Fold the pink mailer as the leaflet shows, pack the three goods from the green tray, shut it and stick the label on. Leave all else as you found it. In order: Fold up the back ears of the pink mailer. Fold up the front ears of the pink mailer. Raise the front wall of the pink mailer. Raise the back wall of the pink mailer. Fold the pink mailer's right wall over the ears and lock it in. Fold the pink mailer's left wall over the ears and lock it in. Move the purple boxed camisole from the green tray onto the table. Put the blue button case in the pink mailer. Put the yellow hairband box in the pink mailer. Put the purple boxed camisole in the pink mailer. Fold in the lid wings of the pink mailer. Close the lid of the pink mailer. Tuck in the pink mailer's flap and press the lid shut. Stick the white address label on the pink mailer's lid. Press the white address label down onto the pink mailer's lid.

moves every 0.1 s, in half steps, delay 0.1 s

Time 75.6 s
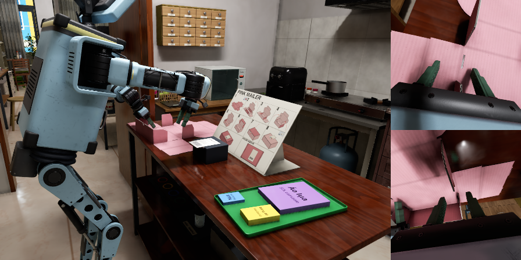C518 R485604577462590477554501416044e493543514 L437620622546584528554498416068e355559658

R551532538499500498494
R542542532
R535544528
R524534518
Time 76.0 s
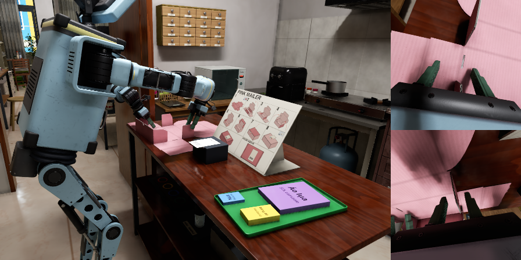C518 R494612584462590477554501416038e484546528 L437620622546584528554499416068e355559658

R510516508500500500462
hold
hold
hold
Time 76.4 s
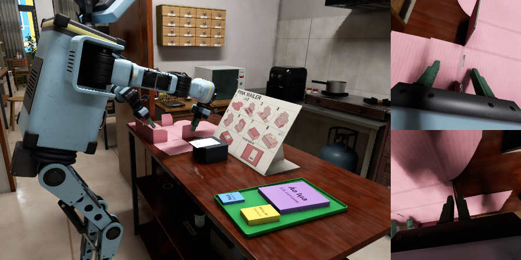C518 R495613585462590477554501416003e482547531 L437620622546584528554498416068e355559658

R500500500
R498498501505500492500
R494494499509500485500e543486448
R492492495511500481500
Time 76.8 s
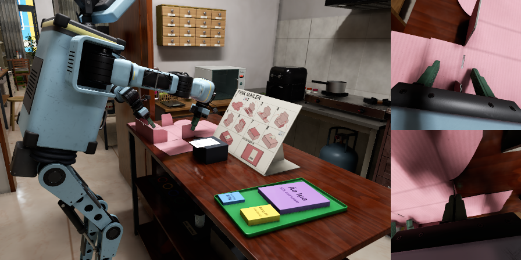C518 R495613585467592480554501416002e486545526 L437620622546584528554498416068e355559658

R490492495513500480500
R487490494517500475500
R483488492521500470500
R479488490525500465500
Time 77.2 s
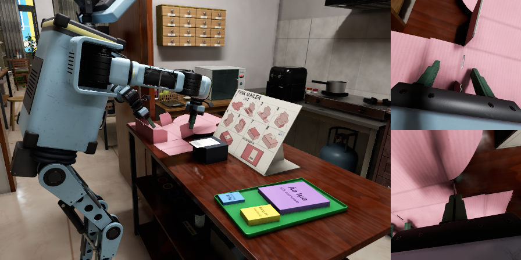C518 R493610584485598491554500416002e494542513 L437620622546584528554498416068e355559658

R476488489525500462500
R475492487526498459500e521478451
R475494487526498459500e516480461
R474498486527500461500
